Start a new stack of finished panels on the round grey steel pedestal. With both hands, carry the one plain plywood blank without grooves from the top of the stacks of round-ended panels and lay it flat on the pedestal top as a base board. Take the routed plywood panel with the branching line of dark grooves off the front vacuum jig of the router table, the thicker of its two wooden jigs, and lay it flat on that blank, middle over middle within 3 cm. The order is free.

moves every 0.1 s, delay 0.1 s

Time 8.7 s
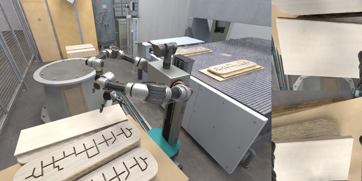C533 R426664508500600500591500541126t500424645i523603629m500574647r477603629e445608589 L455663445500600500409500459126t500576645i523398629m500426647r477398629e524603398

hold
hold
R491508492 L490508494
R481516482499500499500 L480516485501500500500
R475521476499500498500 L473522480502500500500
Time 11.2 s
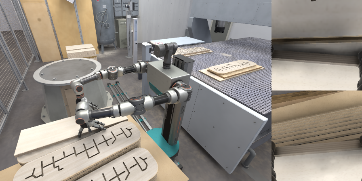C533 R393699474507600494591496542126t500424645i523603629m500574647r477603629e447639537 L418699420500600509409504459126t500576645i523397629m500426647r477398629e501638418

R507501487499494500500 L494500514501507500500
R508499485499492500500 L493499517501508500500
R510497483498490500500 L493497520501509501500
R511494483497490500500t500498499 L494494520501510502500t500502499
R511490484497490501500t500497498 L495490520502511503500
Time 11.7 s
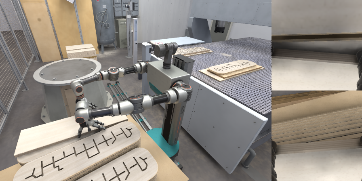C533 R392699473505600496591497542126t500427646i523603629m500574646r477603629e449640534 L417699420501600506409503459126t500573646i523397629m500426646r477398629e499639422

R512483484t500496498 L496483520t500504498
R513476485t500495498 L496476520
R514472485t500494498 L497473520502511504500t500505498
R513475485 L497475520
R512482484t500494497m500499500 L495482519t500506497
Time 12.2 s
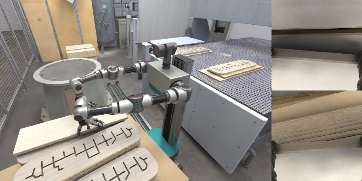C533 R392693473505600497591496542126t500427646i523603629m500574646r477603629e448636534 L417694420501600506409504458126t500573646i523397629m500426646r477398629e500636421

R501499500500500500500t500494497 L501499500500500500500m500501500
Rt500493497 L502502501t500506497
R502499499t500496498
Rt500501501m500501500 Lt500499501m500499500
Rt500504501m500501500 Lt500497501m500499500
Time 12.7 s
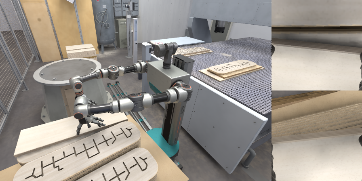C533 R393691473506600497591496540126t500420643i523603629m500573647r477603629e449636533 L418691420502600506410504457126t500578643i523397629m500427647r477398629e500635422

L499501499
R498503503499499500500t500502501 L501504497501501501500t500498501
R498507508497499499500 L503508494502502502500
R497514507 L502513494
R497519501 L499518498
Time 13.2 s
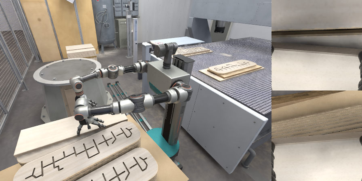C533 R393693475506600495591497542126t500424645i523603629m500574647r477603629e447636537 L418693419500600508409503459126t500576645i523397629m500426647r477398629e501635419

R499517496500499500500 L496516502501500500500
R502510494 L496510505501501500500
R504504492500497500500 L496504509500503500500
R506501489500495500500 L496502512500505500500
R507499487499494500500 L494500515500506501500
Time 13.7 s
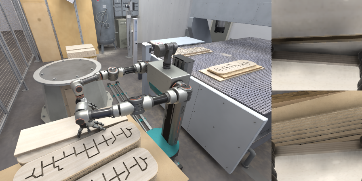C533 R392699474506600494590497544126t500424645i523603629m500574647r477603629e448640535 L417699419500600508408503461126t500576645i523396628m500426647r477398629e500640422

R509497485499492500500 L493498517501508502500
R510494485498491501500 L494495518501509502500i500502502
R511490485497491501500t500499499 L495491518501509503500t500502499
R511485486t500498498 L496485518
R511478486t500497498 L497479518t500504498i500502502
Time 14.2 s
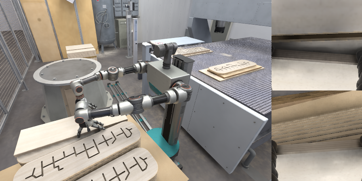C533 R392699473504600496591498542126t500427646i523603629m500574647r477603629e448639535 L416699419500600506409502459126t500573646i523397628m500426647r477398629e500639422

R512474487 L498475518t500505498i500501501
R512475487496490502500t500495497 L497475518501511504500t500506497i500500499
R511482486t500495497 L496481517t500506497i500499499
R510488486t500494497 Lt500507497
hold
